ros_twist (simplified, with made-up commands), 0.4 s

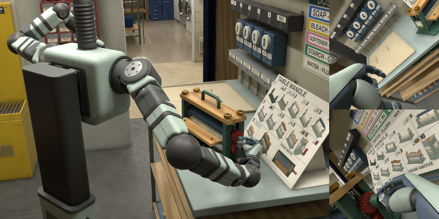R 357 -411 979, 44 90 0, 90 -44 2, 0, tips 15 48 98, 20 56 105, 5 47 103, -8 34 51. L 395 356 1157, 0 0 -100, -88 47 0, 32, tips 12 -11 105, 18 -81 105, 5 -30 61, -11 -81 102. Base. Camera -743 -1001 1605, 70 60 -38, 64 -77 -3

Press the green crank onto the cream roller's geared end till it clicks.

right_twist: {linear: {x: -0.007, y: -0.013, z: 0.000}, angular: {x: 0.00, y: 0.00, z: 0.00}}
right_gripper: {position: 0.000}
right_thumb: {thumb_x: 0.000, thumb_y: 0.000, thumb_z: 0.000}
right_index: {index_x: 0.000, index_y: -0.004, index_z: -0.001}
right_middle: {middle_x: 0.000, middle_y: 0.000, middle_z: 0.000}
right_ring: {ring_x: 0.000, ring_y: 0.003, ring_z: -0.006}
left_twist: {linear: {x: -0.001, y: 0.001, z: 0.000}, angular: {x: 0.00, y: 0.00, z: 0.00}}
left_gripper: {position: 0.032}
left_thumb: {thumb_x: 0.000, thumb_y: 0.000, thumb_z: 0.000}
left_index: {index_x: 0.000, index_y: 0.000, index_z: 0.000}
left_middle: {middle_x: 0.000, middle_y: 0.000, middle_z: 0.000}
left_ring: {ring_x: 0.000, ring_y: 0.000, ring_z: 0.000}
cmd_vel: {linear: {x: 0.000, y: 0.000}, angular: {z: 0.000}}
